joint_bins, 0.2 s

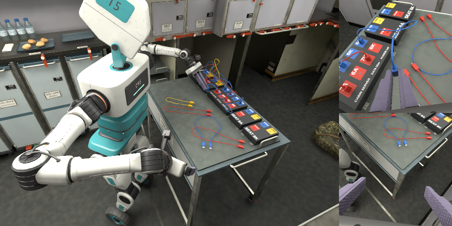R joints 128 72 -124 107 -46 67 120, 429 -228 1068, 6 63 -78, 99 -10 0, 128. L joints 106 126 -108 124 -88 49 -19, 365 484 972, 67 -16 -73, -24 -97 0, 13. Torso joints 384. Base. Camera 583 -691 1728, -29 71 -64, 92 38 1

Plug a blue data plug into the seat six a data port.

128 128 128 128 128 128 128 255 128 129 128 128 128 127 127 0 128 128 128 128
